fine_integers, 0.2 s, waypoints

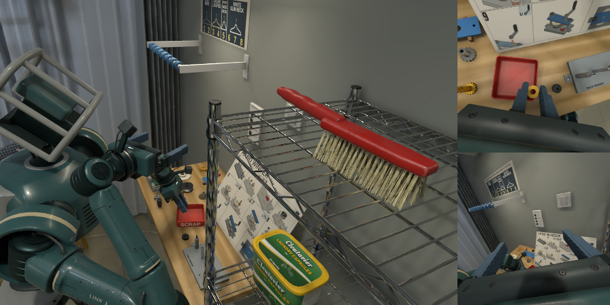R 325 -84 499, 63 77 -7, 77 -63 0, 110. L 390 189 91, 43 -9 -90, -22 -98 -1, 22. Base. Camera 332 -787 850, 19 86 -47, 98 -19 5
32531,-8401,49938,-17628,-8334,-16426,11000,39001,18904,9074,30030,-3301,7016,2172,0,0,0

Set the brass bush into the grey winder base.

32519,-8400,49970,-17618,-8342,-16420,11000,41210,9306,10074,29945,-3407,7022,0,-27,31,1
